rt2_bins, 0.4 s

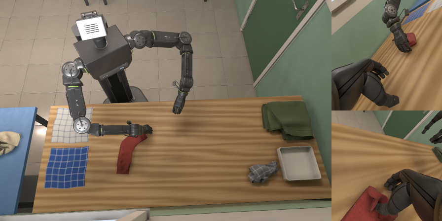R 471 -16 798, 0 -19 -98, -2 98 -20, 42, tips 13 12 105, 17 67 105, 4 67 105, -11 65 102, -23 66 92. L 475 241 902, 8 -12 -99, -57 81 -14, 52, tips 12 -7 105, 18 -71 105, 3 -72 105, -11 -72 102, -23 -72 92. Base. Camera 909 -119 2217, -32 20 -92, 54 84 0

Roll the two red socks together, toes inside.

0 128 125 127 120 127 128 199 129 138 127 128 122 128 128 123 128 128 126 128 128 125 128 128 128 128 128 128 128 89 128 128 128 128 128 128 128 128 128 128 128 128 128 128 128 128 128 128
